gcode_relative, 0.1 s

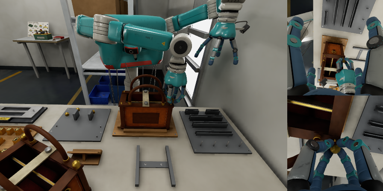R 553 -6 1005, 0 0 -100, 83 56 0, 12, tips 0 -12 123, 13 0 123, 0 13 124, -13 0 123. L 549 173 1160, 0 0 -100, 84 54 0, 126, tips 0 72 124, 73 0 123, 0 -73 124, -73 0 123. Base. Camera 928 -299 1306, -78 34 -53, 39 92 3

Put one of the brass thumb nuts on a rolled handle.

T1 G91 G1 X-0.8 Y-0.1 Z-3.5 A-0.4 B0.0 C0.2 S0.0
